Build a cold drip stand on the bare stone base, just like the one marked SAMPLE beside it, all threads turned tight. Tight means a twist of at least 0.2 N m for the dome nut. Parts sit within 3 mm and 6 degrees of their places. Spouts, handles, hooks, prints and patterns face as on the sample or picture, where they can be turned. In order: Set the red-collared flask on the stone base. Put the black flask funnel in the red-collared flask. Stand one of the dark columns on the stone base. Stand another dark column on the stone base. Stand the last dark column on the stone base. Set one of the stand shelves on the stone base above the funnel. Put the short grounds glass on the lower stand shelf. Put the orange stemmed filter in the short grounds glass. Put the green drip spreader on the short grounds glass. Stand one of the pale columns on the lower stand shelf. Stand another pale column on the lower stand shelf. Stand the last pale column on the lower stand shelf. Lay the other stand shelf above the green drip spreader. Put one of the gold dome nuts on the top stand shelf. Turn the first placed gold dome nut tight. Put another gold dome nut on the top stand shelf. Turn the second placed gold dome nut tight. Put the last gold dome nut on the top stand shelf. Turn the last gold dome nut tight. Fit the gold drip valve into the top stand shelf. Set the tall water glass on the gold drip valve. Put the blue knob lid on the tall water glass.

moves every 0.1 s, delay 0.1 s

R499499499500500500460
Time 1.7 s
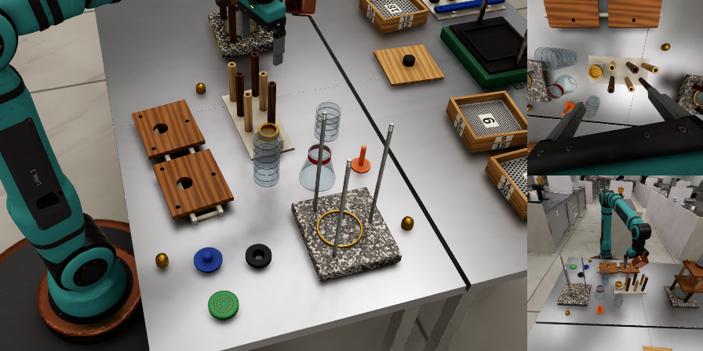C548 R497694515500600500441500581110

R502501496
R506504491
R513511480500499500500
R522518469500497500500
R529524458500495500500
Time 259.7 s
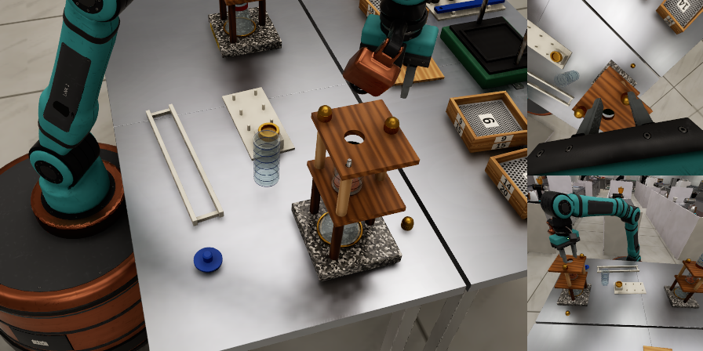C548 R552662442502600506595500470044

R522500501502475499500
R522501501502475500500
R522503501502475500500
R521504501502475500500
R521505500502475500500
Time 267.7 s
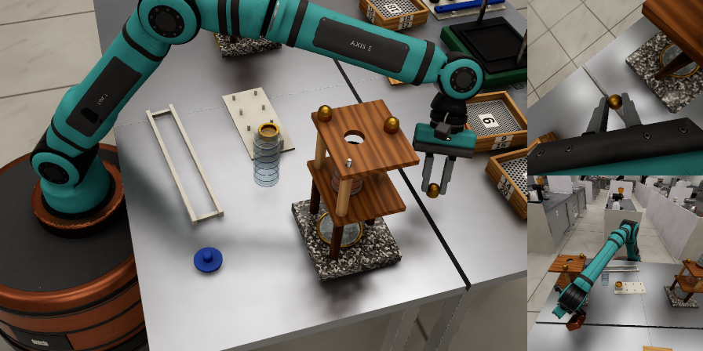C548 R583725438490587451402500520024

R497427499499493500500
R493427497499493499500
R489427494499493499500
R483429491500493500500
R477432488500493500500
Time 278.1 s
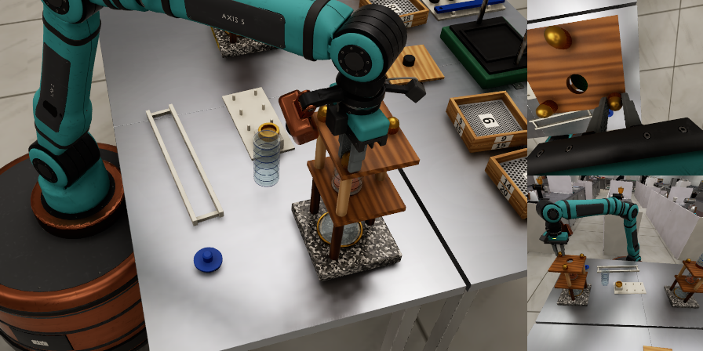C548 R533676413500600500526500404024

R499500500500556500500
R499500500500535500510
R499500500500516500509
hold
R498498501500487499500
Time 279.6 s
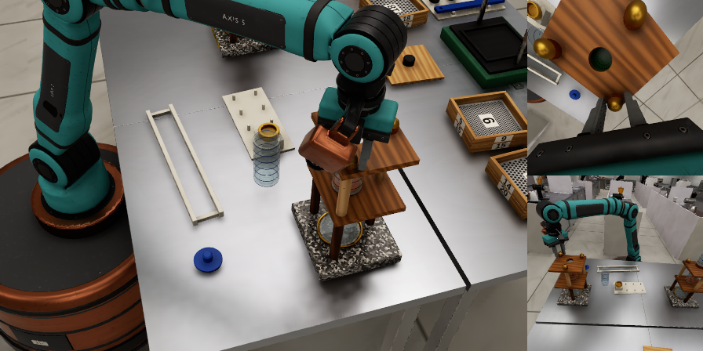C548 R533676413500600500597500477033

R498499501500426500500
R498498500500426499500
R498498500500426499500
R499498500500426499500
R499499500500426500500
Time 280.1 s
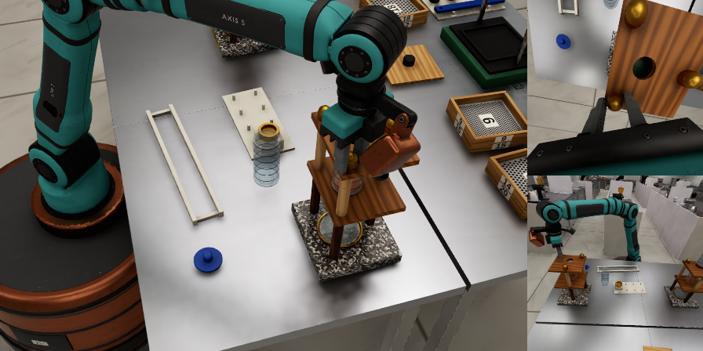C548 R533676413500600500569500573033

R499499500500426500500
R498498500500427500500
R498498500500427500500
R498498501500427500500
R499499501500426500500
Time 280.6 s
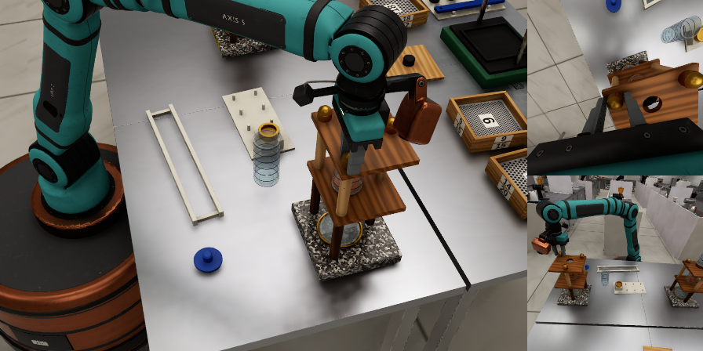C548 R533676413500600500472500596033

R499499500500426500500
R499498500500426500500
R498498500500427500500
R498498500500427500500
R498498500500427500500
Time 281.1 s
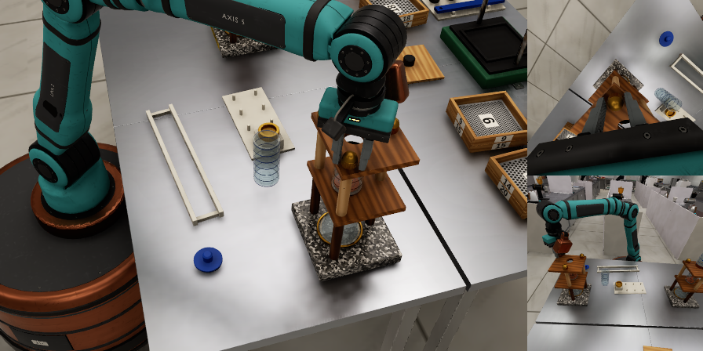C548 R533676413500600499403500523033

R499499500500441500500
R499499500500463500500
hold
hold
hold
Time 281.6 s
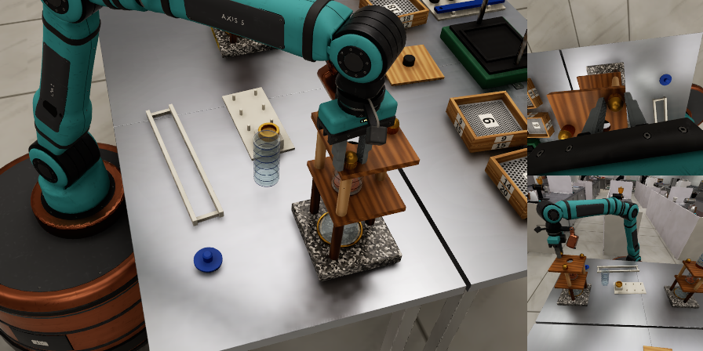C548 R533676413501600500408500461033

R498498501500500500479
hold
hold
hold
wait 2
R499498501500523500500
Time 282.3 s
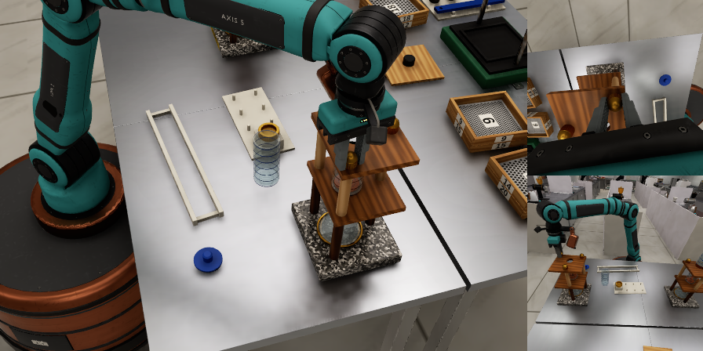C548 R533676413500600500408500461024

R499498501500547500500
R499498501501566500500
R499498501501572500500
R499498501500574500500
R499498501500574500500
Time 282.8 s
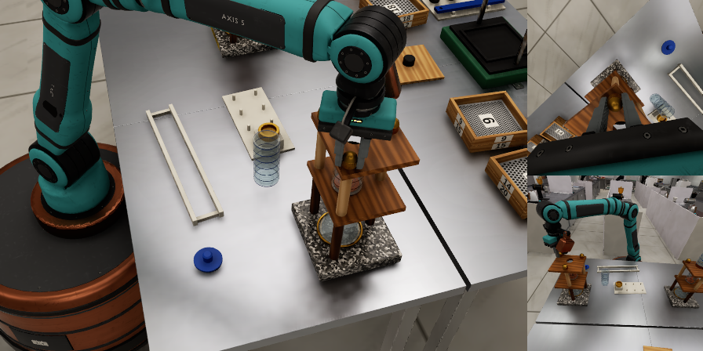C548 R533676413500600500404500529024

R499498501500574499500
R499498501500574499500
R499498500500574499500
R499498500500575499500
R499498500500575499500
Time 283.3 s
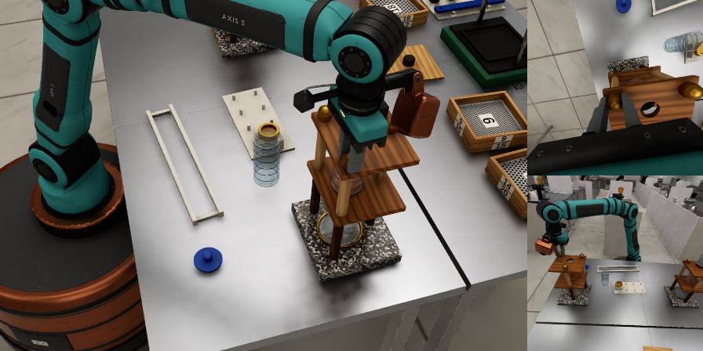C548 R533676413500600500477500597024

R499498500500574499500
R499498500500574499500
R499498500500574500500
R499498500500574500500
R499498500500573500500
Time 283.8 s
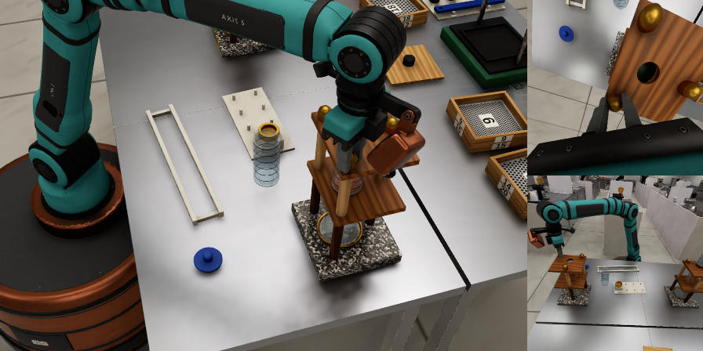C548 R533676413500600500574500568024

R499498500500573500500
R499498500500573500500
R499498500500574500500
R499498500500574500500
R499498500500574500500
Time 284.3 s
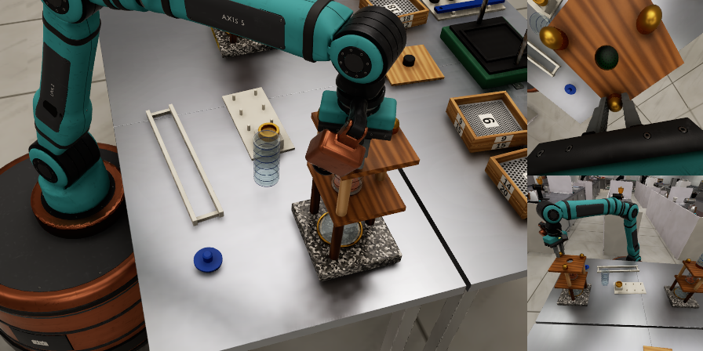C548 R533676413500600500598500481024

R499498500500574500500
R499498500500574500500
R499498500500574500500
R499498500500573500500
R499498500500569500500
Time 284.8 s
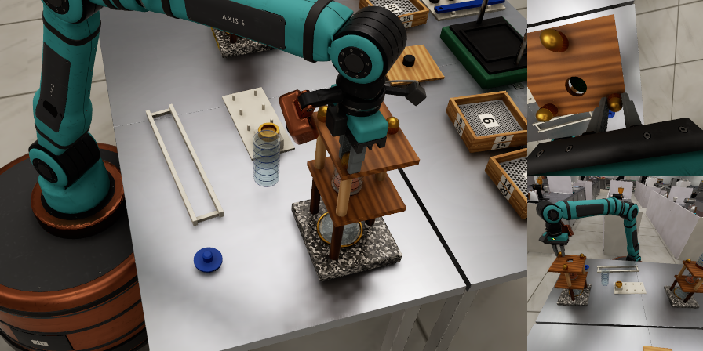C548 R533677413500600500532500405024

R499498500500550500500
R499498500500528500510
R499498500500511500509
hold
hold
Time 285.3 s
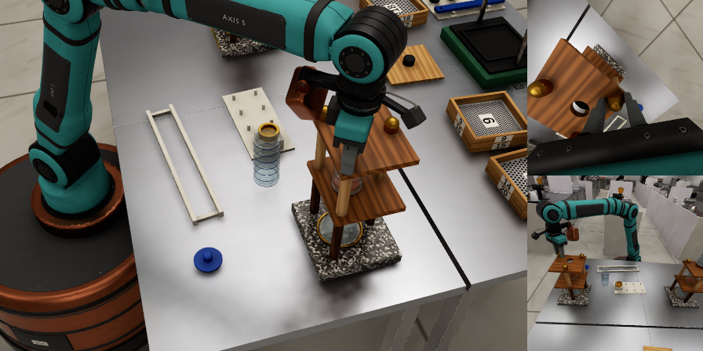C548 R533676413500600500467500406033

R498499500500496500500
R498499500500476500500
R498499501500454500500
R498498501500436500500
R499498501500429499500
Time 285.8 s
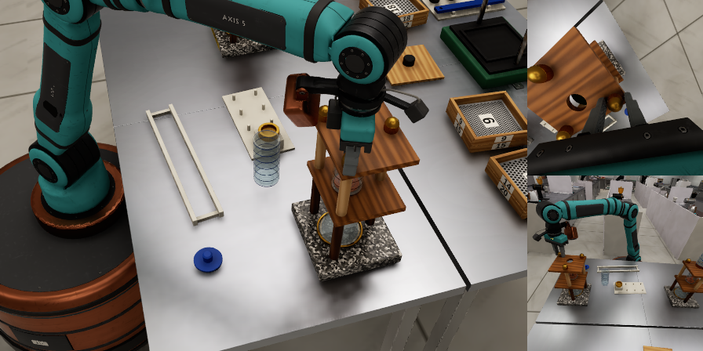C548 R533677413500600500496500400033

R499498500500427499500
R499499500500426500500
R498499500499426500500
R498499500499426500500
R498498500500426500500
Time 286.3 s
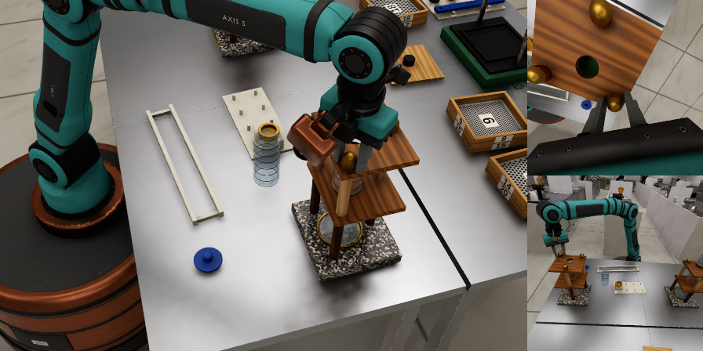C548 R533677413500600500584500446033

R498498500500427500500
R499498500500427500500
R499499501500427499500
R499498501500426499500
R498499500500426499500
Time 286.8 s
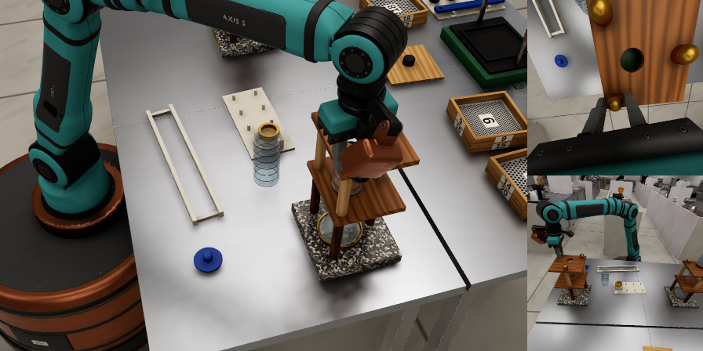C548 R533677413500600500589500546033

R498498500500426500500
R498498500500426500500
R499498500500426500500
R499499500500427500500
R499499500500427500500
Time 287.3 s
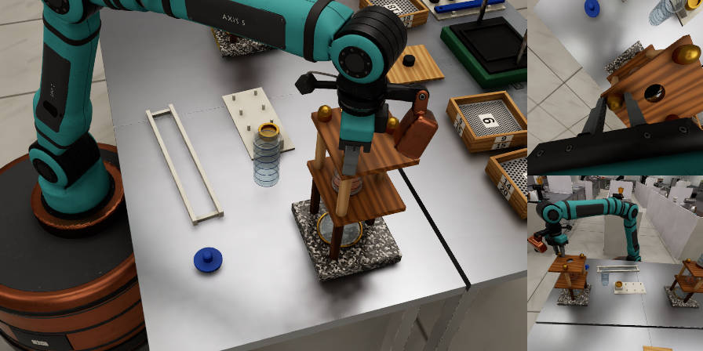C548 R533676413500600500504500600033

R498499500500427500500
R498498500500426500500
R498498500500426500500
R499498500500426500500
R499499501500426500500
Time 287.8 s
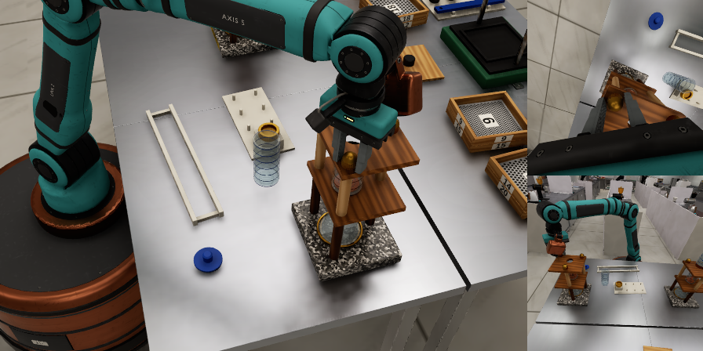C548 R533676413500600499416500554033

R499498501500426500500
R498498501500430500500
R498498500500450500500
hold
R499499500500490500500
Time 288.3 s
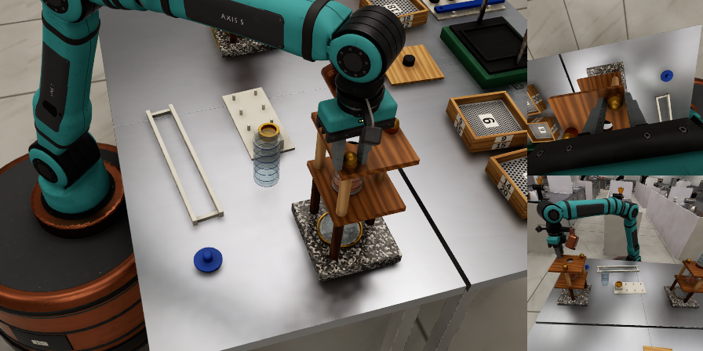C548 R533676413501600499405500469033

hold
hold
R499498500500500500479
hold
hold
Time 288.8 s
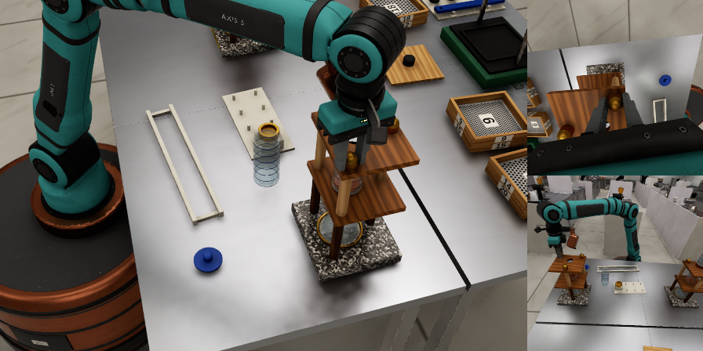C548 R533677413500600500408500460024

hold
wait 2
R499498500500522500500
R499498500500544500500
R499498500500562500500
R499498500500567500500
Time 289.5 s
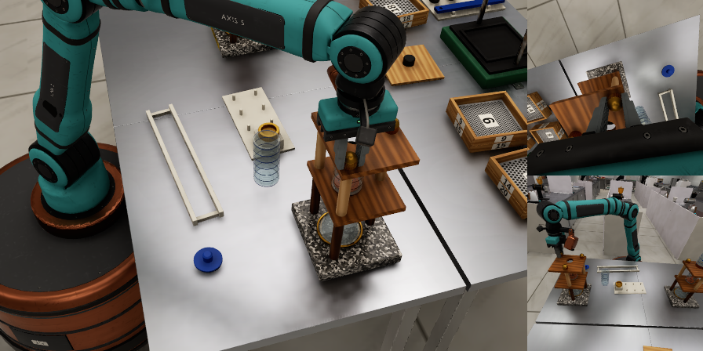C548 R533677413500600500401500487024

R499499500500568500500
R499499500500569500500
R499499500500569499500
R499499500500569499500
R499499500500569499500
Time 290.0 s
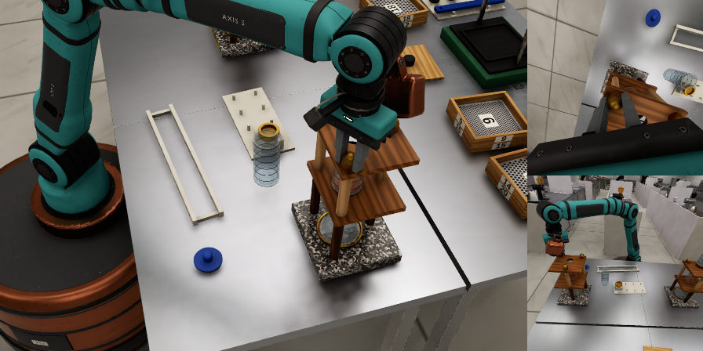C548 R533677413500600500433500574024

R499499500500569499500
R499499500500569499500
R499499500500569499500
R499499500500568499500
R499499500500568500500
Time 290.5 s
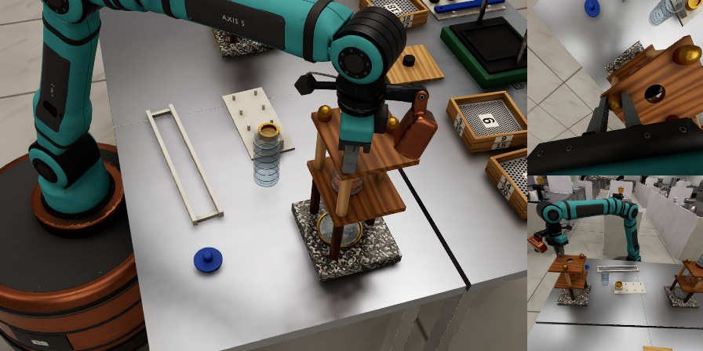C548 R533677413500600500524500597024

R499499500500568500500
R499499500500569500500
R499499500500569500500
R499499500500569500500
R499499500500568500500
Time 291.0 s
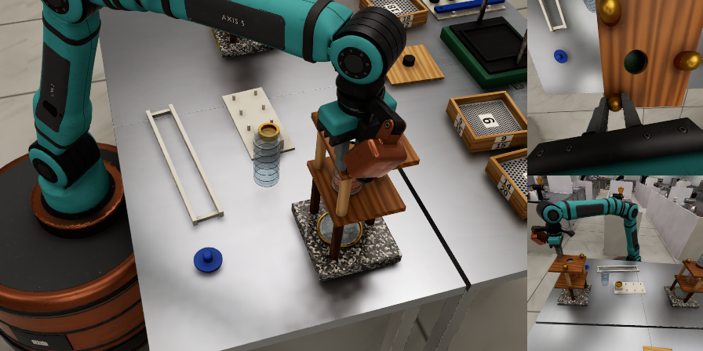C548 R533677413500600500590500544024

R499499500500568500500
R499499500500568500500
R499499500500569500500
R499499500500569500500
R499499500500568500500
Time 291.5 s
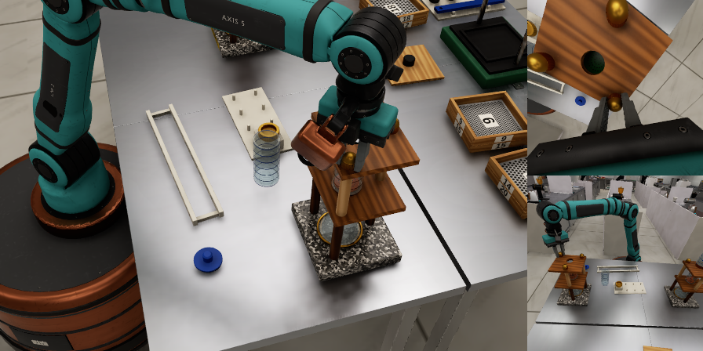C548 R533677413500600500582500442024

R499499500500568500500
R499499500500568500500
R499499500500569500500
R499499500500565500500
R499499500500547500500
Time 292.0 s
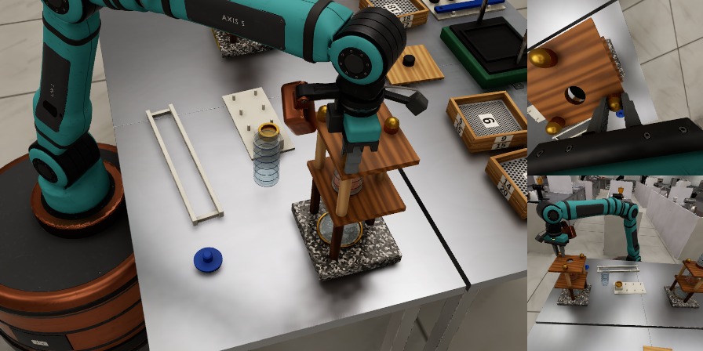C548 R533677413500600500498500400024

R499499500500526500510
hold
R499498500500499500500
R498498501500478500500
R498498501500457500500
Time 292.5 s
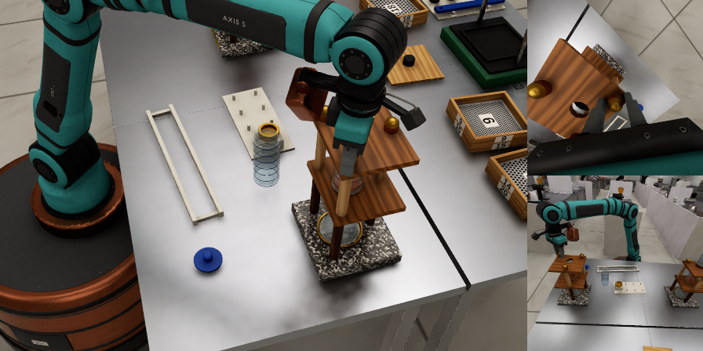C548 R533677413500600500468500405034

R498498501500440500500
R499498500500433499500
R499498500500431499500
R499499500500431500500
R498499500499431500500
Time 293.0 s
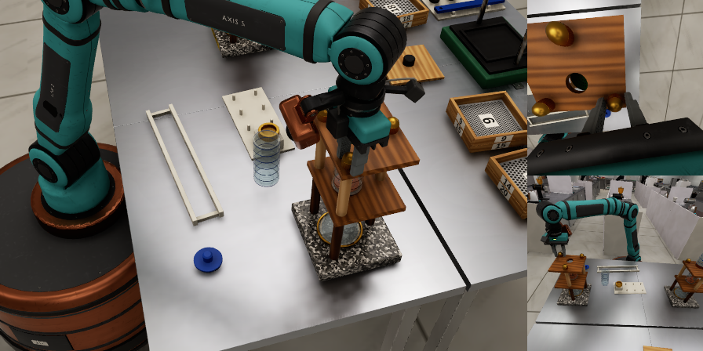C548 R533677413500600500550500413034

R498499500499431500500
R498498500500431500500
R498498501500431500500
R499498500500431500500
R499499501500431499500
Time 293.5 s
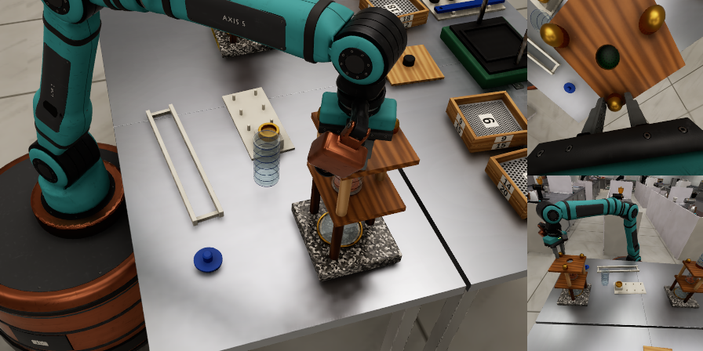C548 R533677413500600500600500493034

R499498500500431499500
R498499500500431499500
R498498500500431500500
R498498500500431500500
R499498500500431500500
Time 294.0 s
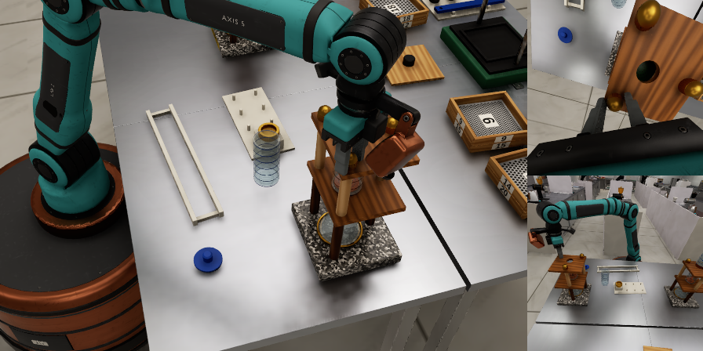C548 R533677413500600500561500579034

R499499500500431500500
R499499500500431499500
R498499501500431499500
R498498501500431500500
R498498500500431500500
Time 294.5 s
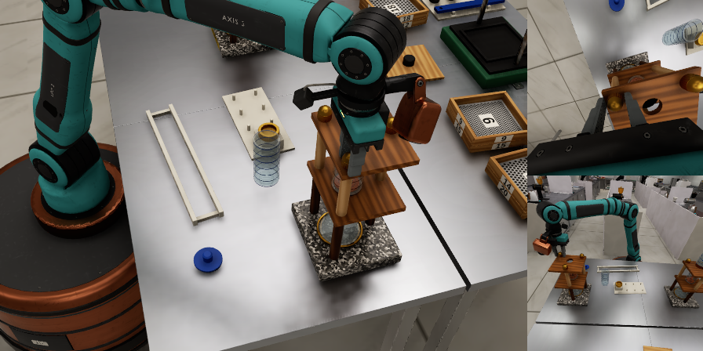C548 R533677413500600500468500595034

R499498500500431500500
R499499500500435500500
R499498500500453500500
R498498500500474500500
hold
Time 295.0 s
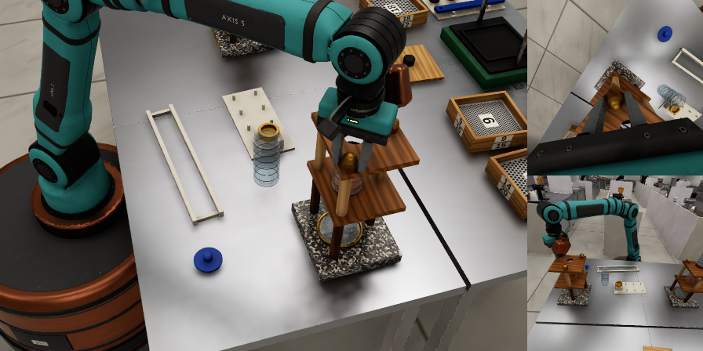C548 R533677413500600500407500537034

R498499500
hold
R499499501500500500478
hold
hold
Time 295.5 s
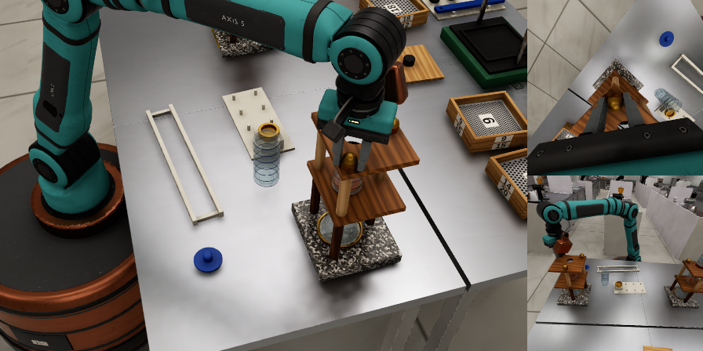C548 R533677413500600500406500533024

hold
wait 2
R499498500500523500500
R499498500500547500500
R499498500500566500500
R499498500500572500500
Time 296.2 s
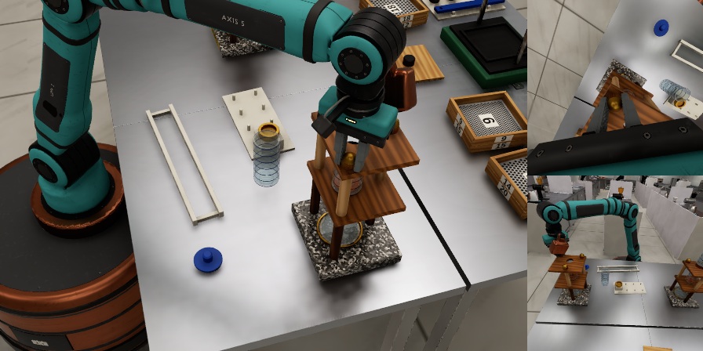C548 R533677413500600500414500550023

R499498500500573500500
R499498500500574500500
R499498500500574500500
R499498500500574500500
R499498500500574499500
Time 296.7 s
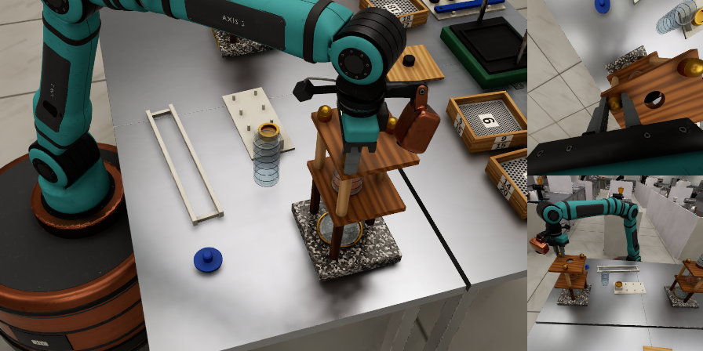C548 R533677413500600500509500600023

R499498500500574499500
R499498500500574500500
R499498500500574500500
R499498500500573500500
R499498500500573500500
